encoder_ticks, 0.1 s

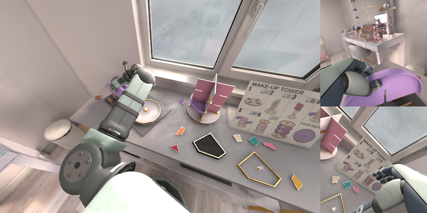R joints 162 44 57 104 77 -22 -33, 464 -244 388, 0 1 -100, 100 -1 0, 81, tips 13 -8 104, 18 87 105, 3 88 105, -10 88 102. L joints 105 11 -36 59 56 -66 112, 403 608 164, -9 65 -76, 99 -3 -14, 0, tips 14 -39 103, 19 -51 103, 4 -51 105, -11 -53 102. Torso joints 674. Base. Head 34 50. Camera 118 44 622, 53 36 -77, 56 -83 0
3887,2543,2702,3236,2919,1797,1673,81,13,-8,104,18,87,105,3,88,105,-10,88,102,3237,2168,1640,2716,2691,1300,3326,0,14,-39,103,19,-51,103,4,-51,105,-11,-53,102,674,0,0,2048,2438,2617

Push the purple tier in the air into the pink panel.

3859,2524,2721,3215,2896,1781,1739,66,13,2,104,18,78,105,3,78,105,-10,78,102,3298,2148,1656,2784,2710,1338,3316,0,16,-51,97,18,-43,100,4,-46,103,-11,-53,102,674,0,0,2048,2438,2617
